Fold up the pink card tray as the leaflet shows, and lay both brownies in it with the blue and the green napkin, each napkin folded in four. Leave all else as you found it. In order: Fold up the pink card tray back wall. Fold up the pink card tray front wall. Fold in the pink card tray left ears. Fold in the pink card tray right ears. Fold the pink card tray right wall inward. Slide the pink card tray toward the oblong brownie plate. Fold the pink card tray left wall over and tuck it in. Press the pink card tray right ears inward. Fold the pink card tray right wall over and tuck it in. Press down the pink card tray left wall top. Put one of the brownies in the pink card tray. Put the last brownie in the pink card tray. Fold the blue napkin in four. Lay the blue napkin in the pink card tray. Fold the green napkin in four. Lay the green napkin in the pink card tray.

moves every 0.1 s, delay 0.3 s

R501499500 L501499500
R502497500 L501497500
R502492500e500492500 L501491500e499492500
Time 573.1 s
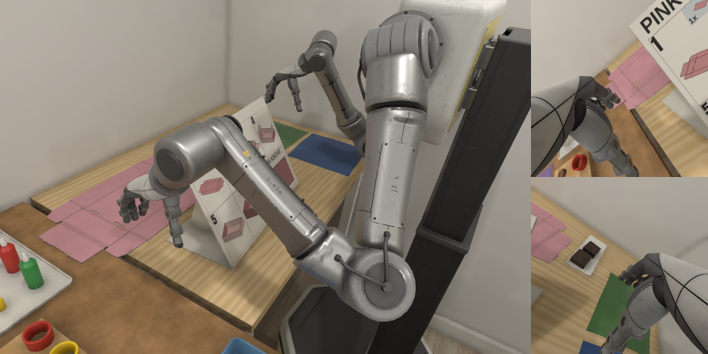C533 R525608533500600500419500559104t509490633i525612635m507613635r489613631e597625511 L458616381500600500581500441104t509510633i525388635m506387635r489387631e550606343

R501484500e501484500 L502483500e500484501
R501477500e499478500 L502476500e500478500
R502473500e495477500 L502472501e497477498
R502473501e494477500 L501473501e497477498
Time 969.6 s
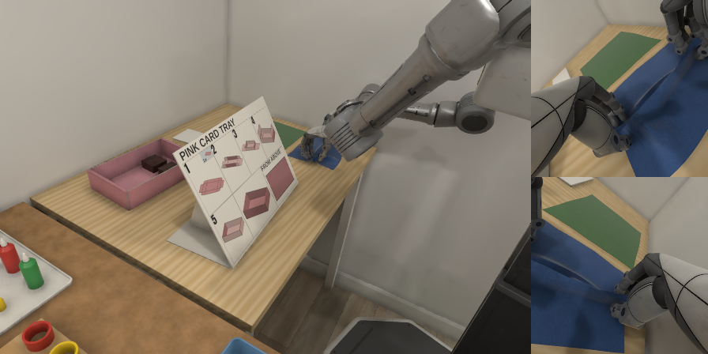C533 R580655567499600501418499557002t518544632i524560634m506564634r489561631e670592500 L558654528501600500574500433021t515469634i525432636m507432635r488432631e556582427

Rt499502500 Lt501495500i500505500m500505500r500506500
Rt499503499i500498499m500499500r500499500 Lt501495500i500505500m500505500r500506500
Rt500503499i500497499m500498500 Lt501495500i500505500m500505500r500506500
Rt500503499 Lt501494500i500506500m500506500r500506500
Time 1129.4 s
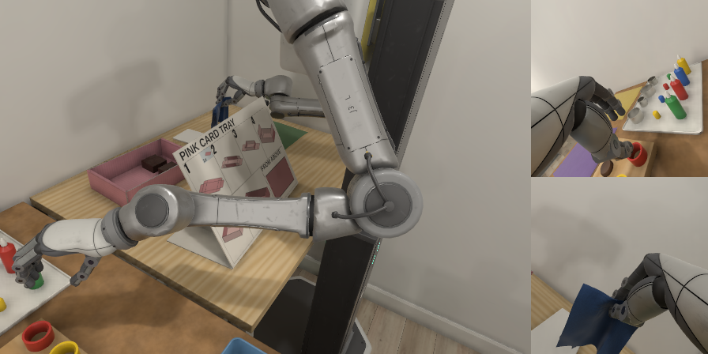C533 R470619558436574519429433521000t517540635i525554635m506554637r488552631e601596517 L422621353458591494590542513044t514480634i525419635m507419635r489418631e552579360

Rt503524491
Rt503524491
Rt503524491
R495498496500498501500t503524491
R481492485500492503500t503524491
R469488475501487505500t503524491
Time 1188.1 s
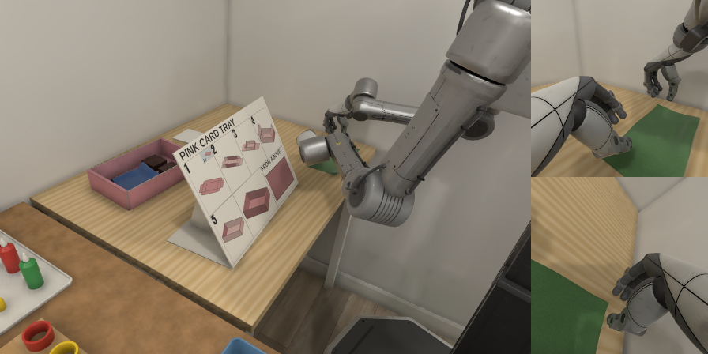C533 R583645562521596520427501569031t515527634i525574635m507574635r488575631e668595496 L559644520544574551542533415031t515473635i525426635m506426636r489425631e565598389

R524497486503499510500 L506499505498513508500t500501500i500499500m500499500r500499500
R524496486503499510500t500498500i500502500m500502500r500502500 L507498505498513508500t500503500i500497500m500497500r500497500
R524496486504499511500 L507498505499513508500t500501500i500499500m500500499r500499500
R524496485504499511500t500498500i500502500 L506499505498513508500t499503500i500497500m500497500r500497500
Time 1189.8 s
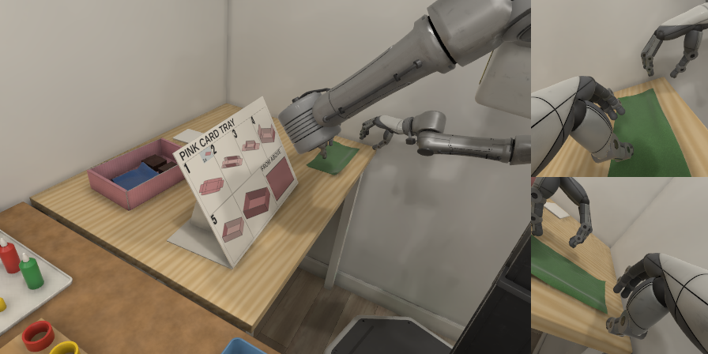C533 R610643544472589537432455557042t514522634i525580635m507580635r488581631e708596458 L567645527534592519474529408048t513482635i525417636m506417635r489416631e529573414

R518504485505496511500r500501500 L507498505499513508500t500502500i500497500m500497500r500497500
R518504486505496510500t500498500m500502500r500501500 L508498505498513508500t500501500i500499500m500499500r500499500
R518504486504496510500r500501500 L507498505498513508500t500503500i500497500m500497500r500497500
R518504487504496510500i500501500r500502500 L508498504498513508500t500501500i500499500m500499500r500499500
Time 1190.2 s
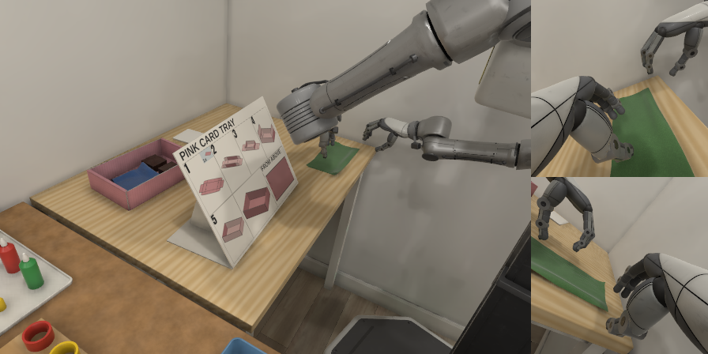C533 R613644541464585539434448554044t514521634i525581635m507581635r488581631e709595452 L569645528531594516464527411050t513483635i525416636m506416635r489415631e528570418

R518505487504496511500r500501500 L507499504498512508500t500503500i500497500m500497500r500497500
R516505486504496510500 L508499504498512508500
R512505487505496509500 L509503505498513508500
R508506488505497508500 L510507505499513508500
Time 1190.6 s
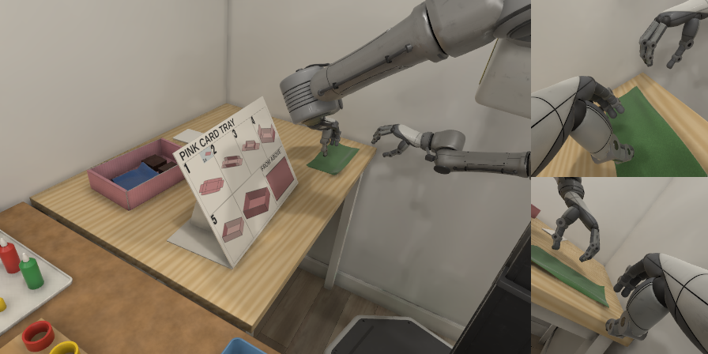C533 R620645536450576541439435546047t513519634i525582635m507582635r488583631e708594441 L571645530522597508445519419055t513485635i525414636m506413635r489413631e529563428

R506507488504497507500 L510509505499512508500
R506507489504498506500 L510508505498512508500
R505507488504498506500 L510508505498512508500
R505506489504498506500 L510509504499511508500
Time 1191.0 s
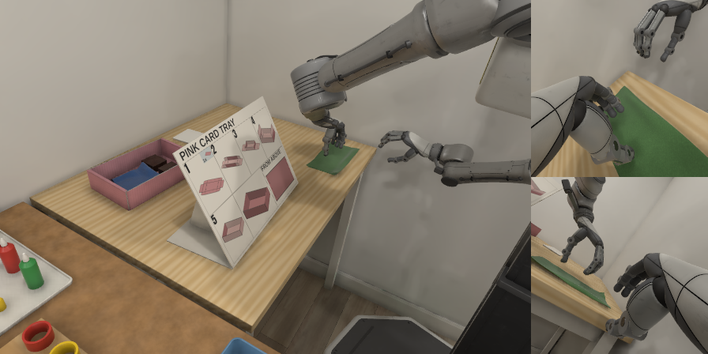C533 R624647531439566544446425538047t513519634i525582635m507582635r488583631e707593436 L575647532511599503429510430059t512486635i525412636m506411635r489411631e534560437

R503504492503498504500 L506505502499507505500
L502500500500503502500
L499499499
hold
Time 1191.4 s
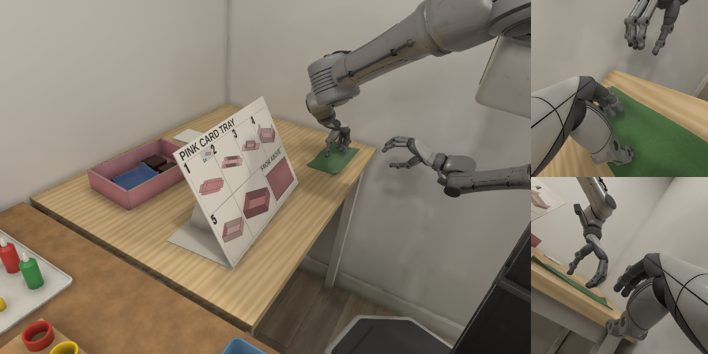C533 R627650527432558545452418532047t513519634i525582635m507582635r488583631e705594435 L578651534501600500418501443059t512486635i525412636m506411635r489411631e544559446

hold
hold
hold
L500498498
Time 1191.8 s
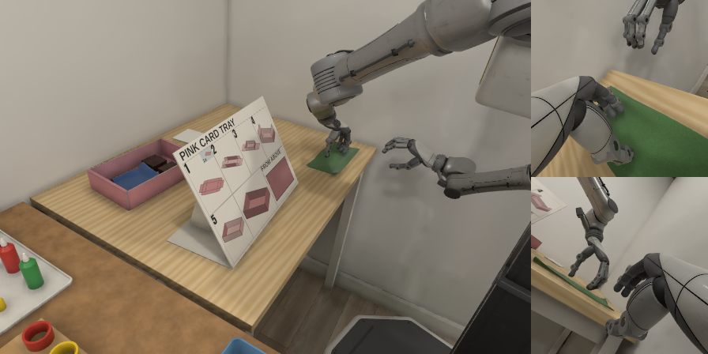C533 R626650527431557545453418532047t513519634i525582635m507582635r488583631e705594436 L578652535500600500417500444059t512486635i525412636m506411635r489411631e546559447

R500499499
L500498498
hold
hold
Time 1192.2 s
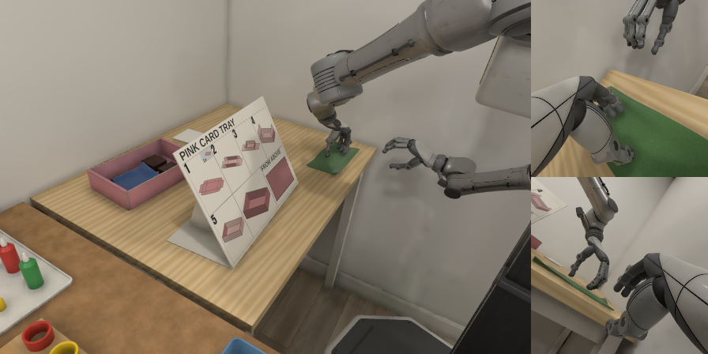C533 R626650527431557545453418532047t513519634i525582635m507582635r488583631e705594436 L578651535500600500418500443059t512486635i525412636m506411635r489411631e546559447

hold
L500503498
L500507498
L500506498
L500502499
L500501499
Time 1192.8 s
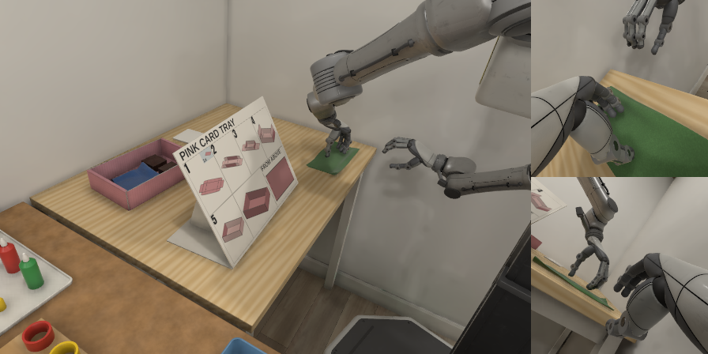C533 R626650527431557545452418532047t513519634i525582635m507582635r488583631e705594436 L578651535500600500418500443059t512486635i525412636m506411635r489411631e547559447

L500500498500499500500
L500500498500495500500
L500500497500490500500
L499500496501487500500e484500490
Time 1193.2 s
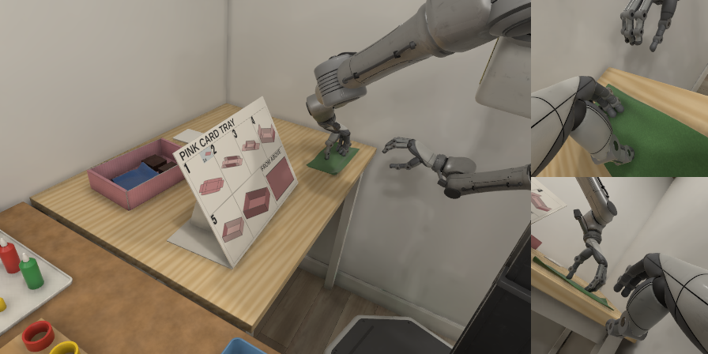C533 R626650527431557545452418532047t513519634i525582635m507582635r488583631e705594436 L578654535500600500418500443059t512486635i525412636m506411635r489411631e549560447

L499500496501487500500e485500490
L499500496500487500500
L501500496500487500500
L501500496500487500500t500501499
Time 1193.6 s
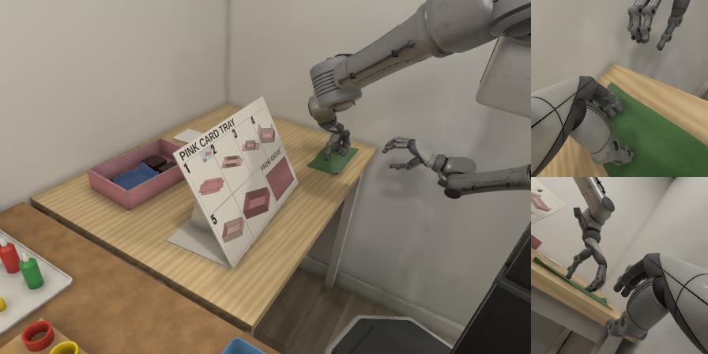C533 R626650527431557545453418532047t513519634i525582635m507582635r488583631e705594436 L578654534500600500425500434059t512486635i525412636m507411635r489411631e545561445

L501500496500487500500
L499499497501486500500m500501500
L499499497501486500500i500499500
L500500497500487500500
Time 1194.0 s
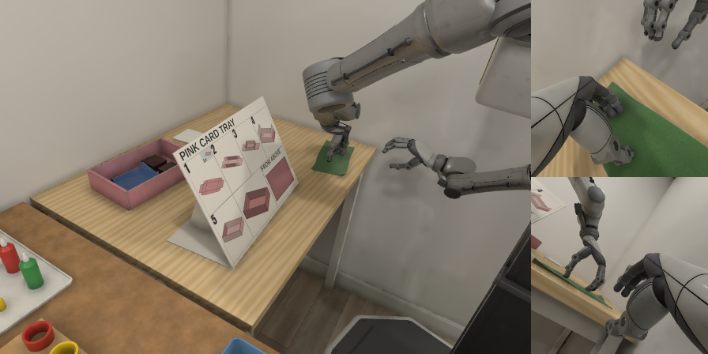C533 R626650527431557545453418532047t513519634i525582635m507582635r488583631e705594436 L578654533500600500438500421059t512487634i525412636m507411635r489411631e541563440

L501500496500487500500
L501500497500487501500
L500499497501487501500
L499499497501487500500
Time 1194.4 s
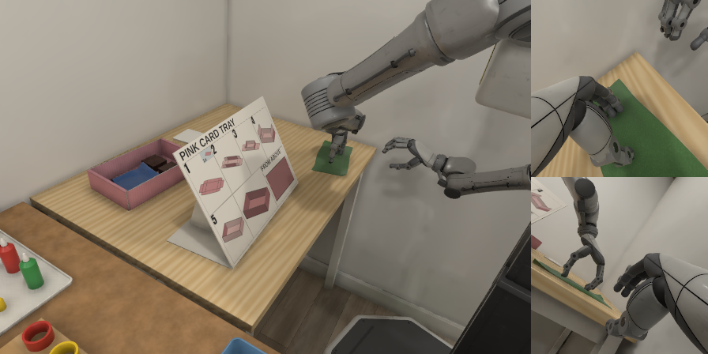C533 R626650527431557545452418532047t513519634i525582635m507582635r488583631e705594436 L578654532501600500455500411060t512487634i525411636m507411635r489411631e542569434

L499500497500487500500
L500500497500487501500
L501500497500488501500
L500499497500493500500
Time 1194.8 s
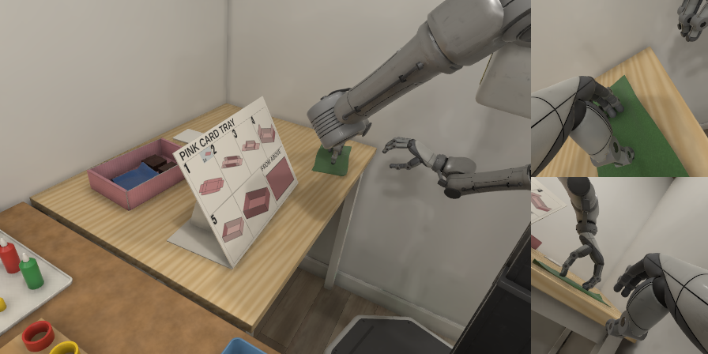C533 R626650527431557545452418532047t513519634i525582635m507582635r488583631e705594436 L578654532501600501473501404060t512487634i525411636m507412635r489411631e546577427

Li500501500
hold
hold
hold
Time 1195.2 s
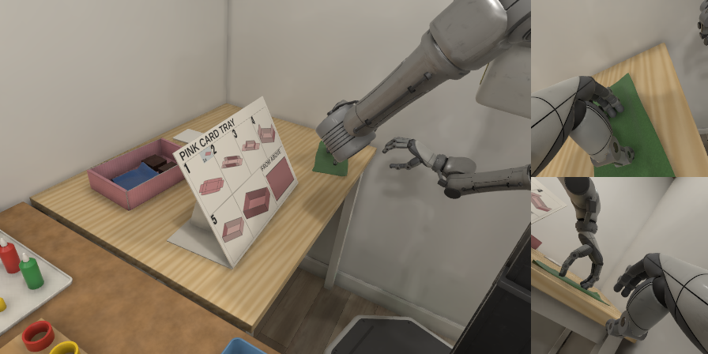C533 R626650527431557545453418532047t513519634i525582635m507582635r488583631e705594436 L578654531500600500488500401060t512487634i525411636m507411635r489411631e551582424

L501500499501500500500
hold
L501501498502500500500m500499500
L500501498502499500500
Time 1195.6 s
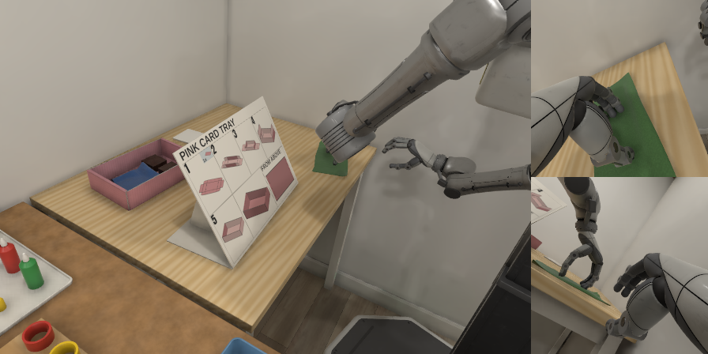C533 R626650527431557545452418532047t513519634i525582635m507582635r488583631e705594436 L578654531500600500488500401060t512487634i525411636m507412635r489411631e551582424

L501501498501494500500
L502501498500489500500t500500501
L503501497500487500500
L502501497501487500500t500499501
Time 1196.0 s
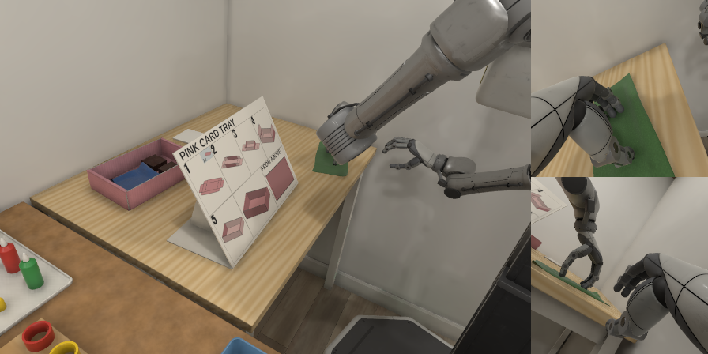C533 R626650527431557545452418532047t513519634i525582635m507582635r488583631e705594436 L578654531500600502489502401060t512487633i525412636m507411635r489411631e552582423

L503501497501487500500
L502502497500486500500e517506498
R500499499 L503502498500486500500e512503501
L502502498501486501500e507501503
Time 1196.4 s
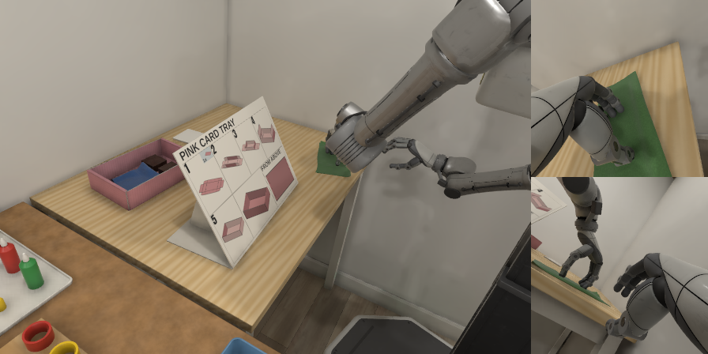C533 R626650527431557545453418532047t513519634i525582635m507582635r488583631e705594436 L579654531500600502505502400060t512487634i525412636m507411635r489411631e558586421

L502501498501486501500e504499504
L502501498501487500500e503498505
L502502498501487500500t500501499e503497506
L502502498501486500500e503497507
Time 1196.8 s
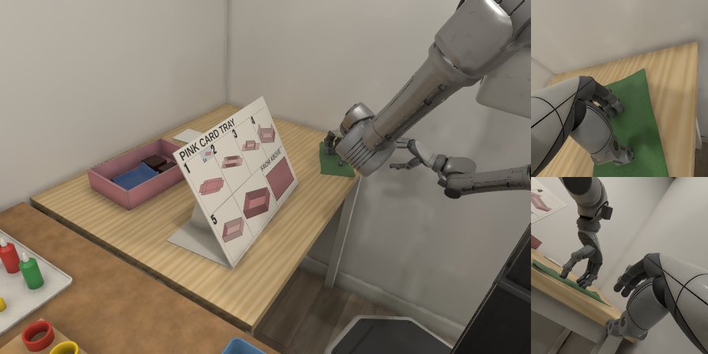C533 R626650527431557545453418532047t513519634i525582635m507582635r488583631e705594436 L580654530499600502525502403059t512487634i525412636m507411635r489411631e563588421

L502501498500486500500e503496509
L502501498500486500500e503496509
L502501498501487501500e503495510
L501500498501488501500m500501500e503494510
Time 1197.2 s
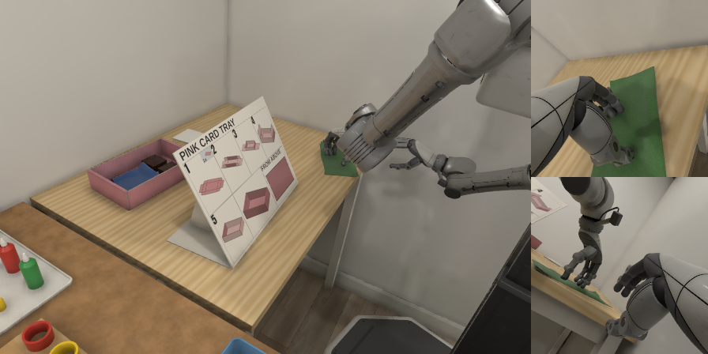C533 R626650527431557545452418532047t513519634i525582635m507582635r488583631e705594436 L581654530499600502543502410059t513487634i525412636m507411635r489411631e564586424

L500501498500492500500t500500501
L500501499500496500500
hold
hold
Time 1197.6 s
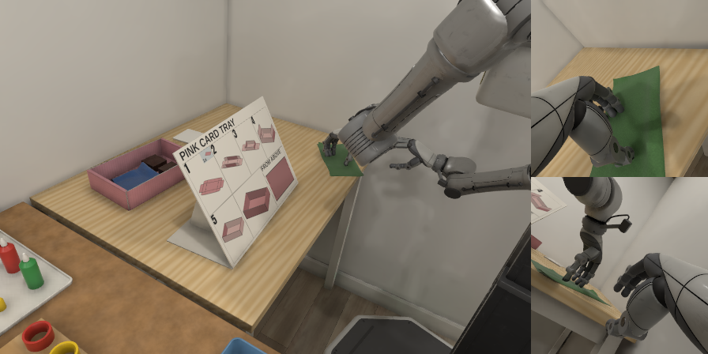C533 R626650527431557545452418532047t513519634i525582635m507582635r488583631e705594436 L581654530498600502557503418060t512487633i525412636m507411635r489411631e565584428

L500495499e494498501
L500490499501501501500e487496502
L500491500501507501500e481492503
L500496500500513500500e480492502
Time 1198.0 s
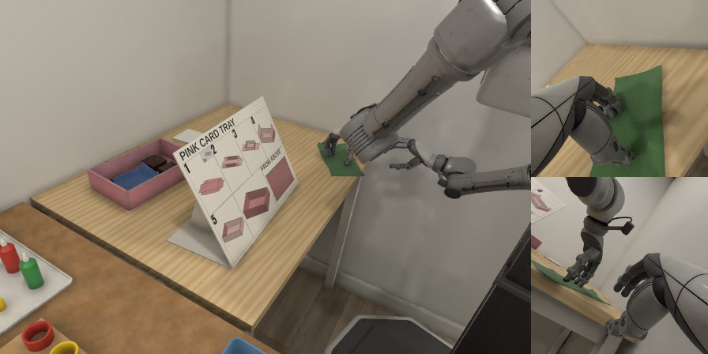C533 R626650527431557545452418532047t513519634i525582635m507582635r488583631e705594436 L581654530499600501562502421059t512487634i525412636m507412635r489411631e566584428

L500498501500515500500e482492501
L500498501500515500500
L500497502500516499500
L500499501499516499500
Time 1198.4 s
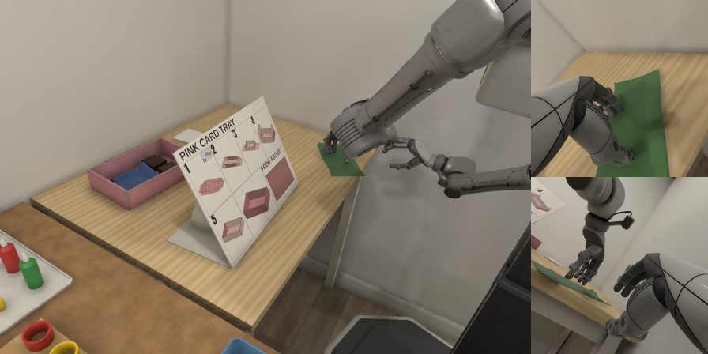C533 R626650527431557545452418532047t513519634i525582635m507582635r488583631e705594436 L581652530498600502554503416059t512487634i525412636m507412635r489411631e559581429

L500498502500516500500
L500498502500516500500
L501499501500516499500
L500499501500515499500
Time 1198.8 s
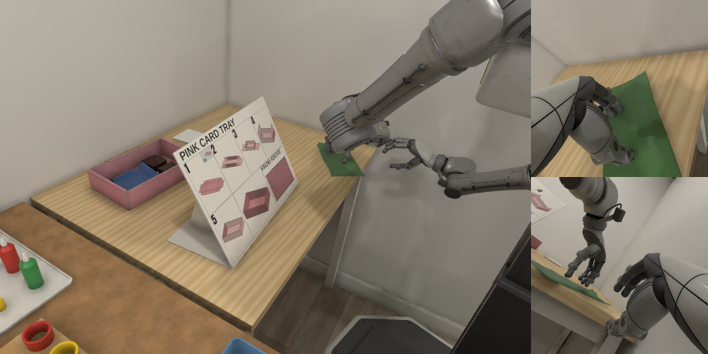C533 R626650527431557545453418532047t513519634i525582635m507582635r488583631e705594436 L581652531499600502533502406059t512487634i525412636m507412635r489411631e552579429

L500498501500515500500
L500498502500515500500e486484509
L500498501500516500500
L500499501500515500500
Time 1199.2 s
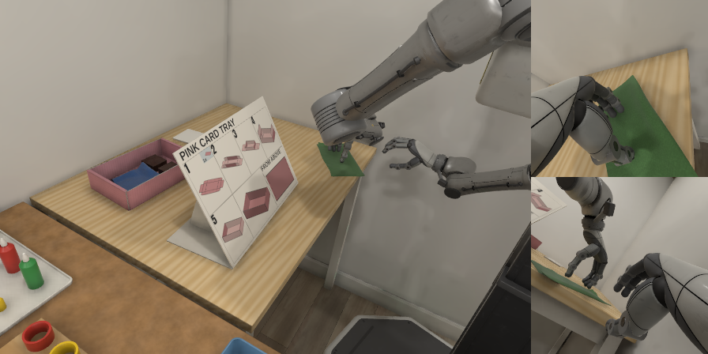C533 R626650527431557545453418532047t513519634i525582635m507582635r488583631e705594436 L582651532499600502511502401059t512487634i525412636m507412635r489411631e547575431

L500504500499514499500
L500509500499512499500
L500507499500507500500
L500503499
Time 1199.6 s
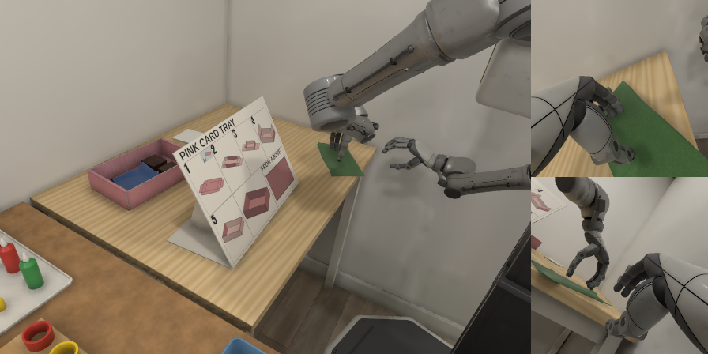C533 R626650527431557545452418532047t513519634i525582635m507582635r488583631e705594436 L582651533499600502488502401059t512487634i525412636m507412635r489411631e542569434

L500502498
L500502498
L499502497500494500500i500499500
L498502496500489500500
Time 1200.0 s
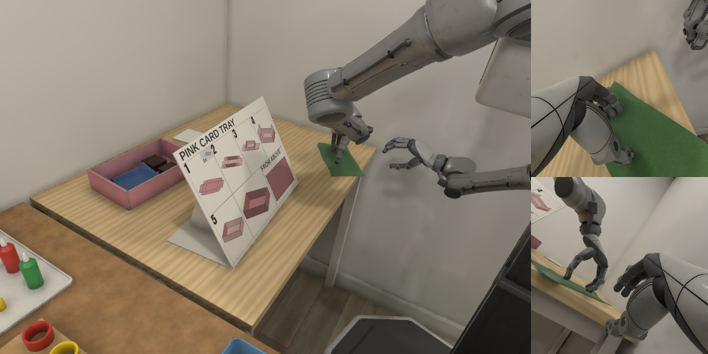C533 R626650527431557545452418532047t513519634i525582635m507582635r488583631e705594436 L582654534499600501477501403059t512487634i525412636m507412635r489411631e541566437

L498502495500486500500
L498502495501485500500
L498502495501485500500t500501499
L498502495500485500500
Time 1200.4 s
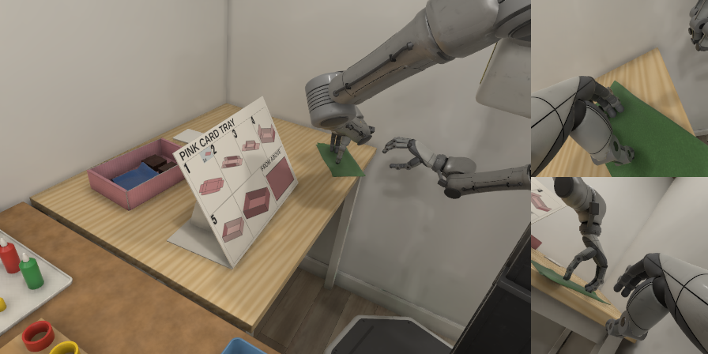C533 R626650527431557545453418532047t513519634i525582635m507582635r488583631e705594436 L581654533499600501484501401059t512487634i525411635m507412635r489411631e543569435

L498502495500485500500
L497502495500485500500t500501500i500501500e511510495
L497502495500485501500m500500501e511509496
L497502495500486501500t500500501e512508497
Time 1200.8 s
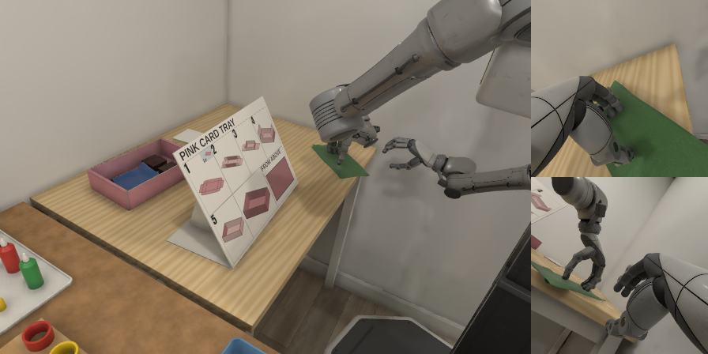C533 R626650527431557545452418532047t513519634i525582635m507582635r488583631e705594436 L581654532500600501505501400059t513487633i525411635m507411635r489411631e547575431

L498502496500491500500
L499502497500496500500m499500500
L499502498
hold
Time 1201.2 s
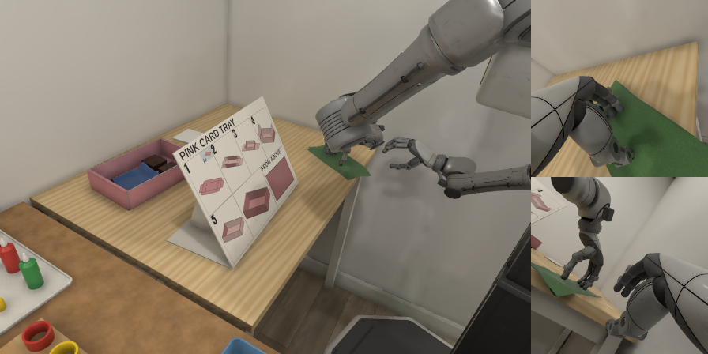C533 R626650527431557545452418532047t513519634i525582635m507582635r488583631e705594436 L580654531499600502525502403060t512487634i525411635m507411635r489411631e551579429

hold
L499502497500495500500
L499502496500490500500
L499502496500488500500t500502500i500499500
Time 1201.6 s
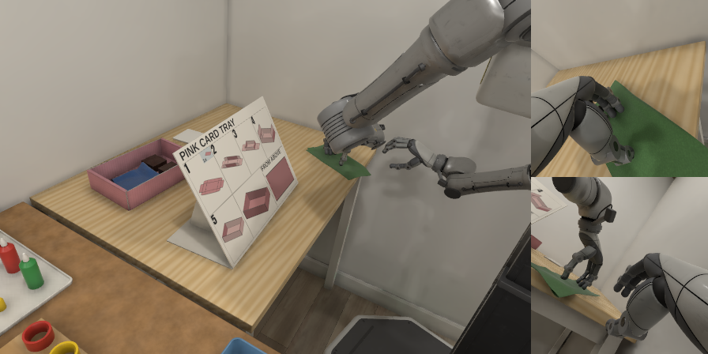C533 R626650527431557545452418532047t513519634i525582635m507582635r488583631e705594436 L580654531499600501527501404059t513486634i525412635m506411635r489411631e552579429

L498502496500488501500
L498502496500488501500
L498502496500488500500
L498502496500488500500e505500504
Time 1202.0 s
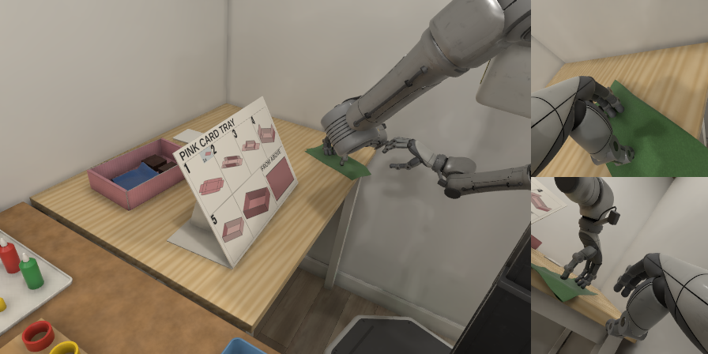C533 R626650527431557545452418532047t513519634i525582635m507582635r488583631e705594436 L580654530499600501537501407059t512487634i525412635m506411635r489411631e555580428

L498502496500488500500e500495508
L498502496500489500500m500500501e500494509
L498502497500489500500e501494509
L498502496500488501500i499500500e501493510
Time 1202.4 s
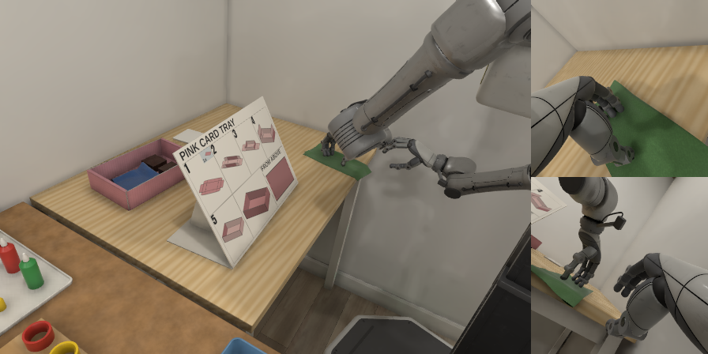C533 R626650527431557545453418532047t513519634i525582635m507582635r488583631e705594436 L579654529499600501552501415060t512487634i525411635m506411635r489411631e558582429

L498502496500488501500e502493510
L498502497500492500500e502496506
Li501500500
hold
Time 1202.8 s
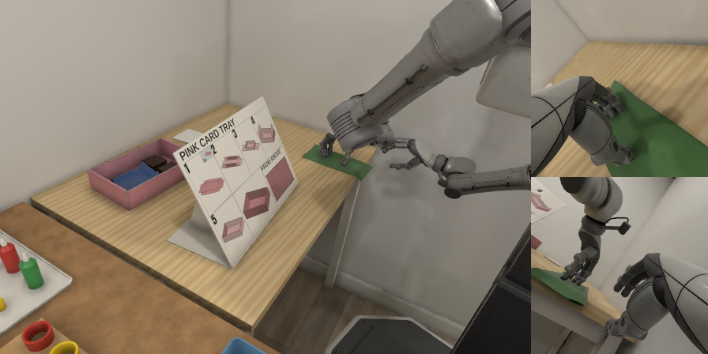C533 R626650527431557545453418532047t513519634i525582635m507582635r488583631e705594436 L578654529499600501565502424060t512487634i525411635m507411636r489411631e558579432

hold
L500498497501502499500i500501500m500501500r500501500
L500494497501505498500t500497500i500502500r500503500
L499490497502507498500t501489499i499506500m500504499r500506500
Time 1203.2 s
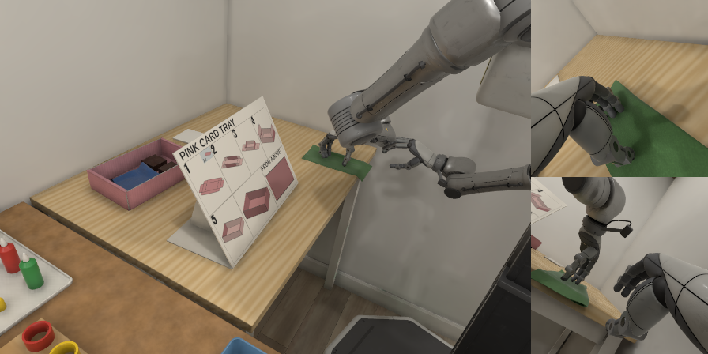C533 R626650527431557545453418532047t513519634i525582635m507582635r488583631e705594436 L578654528498600501569502428060t512488634i525411635m507412636r489411631e558578434

L500488498503507498500t501486499i499507500m500504499
L498489496504510496500t500501500i500501500m500501500r500499500
L495490495504514493500t499503500i501500500r500499500
L493490494504516492500i500499500r500499500
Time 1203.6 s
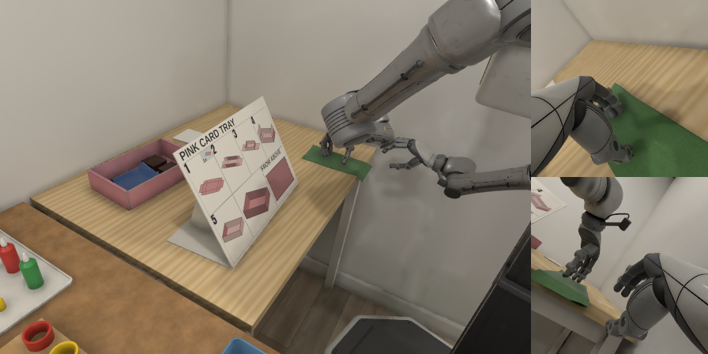C533 R626650527431557545452418532047t513519634i525582635m507582635r488583631e705594436 L578652528501600503564502423050t513481634i525415635m506414635r489415631e554577432

L494490494505516491500t500501500m500501500e467489485
L494491494505517491500t500501500i500499500m500501500
L494491494505517492500m500501500
L494491494505516492500
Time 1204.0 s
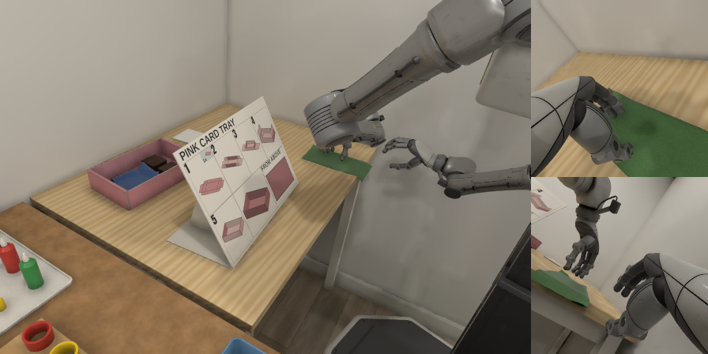C533 R626650527431557545453418532047t513519634i525582635m507582635r488583631e705594436 L577648527509599506550501413050t513482634i525416635m506414635r489415631e543576426

L494490495505516491500r500501500
L494490495505516491500i500501500m500501500
L494491495505516491500t500499500
L494491495505516492500t500496500i500503500m500501500
